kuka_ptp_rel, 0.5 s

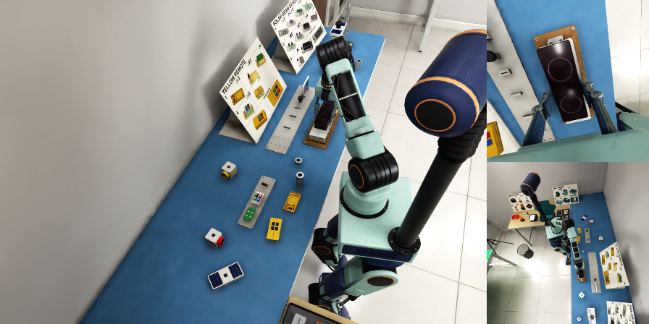R joints 60 52 -24 88 27 46 9, 165 -541 864, 0 0 -100, -97 24 0, 55. Torso joints 397. Base. Camera 208 700 2036, 18 -61 -77, -98 -19 -8

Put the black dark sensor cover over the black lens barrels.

PTP_REL {A1 0.66, A2 2.32, A3 0.79, A4 -0.95, A5 0.64, A6 -1.26, A7 -0.33}
GRIP(44.2)
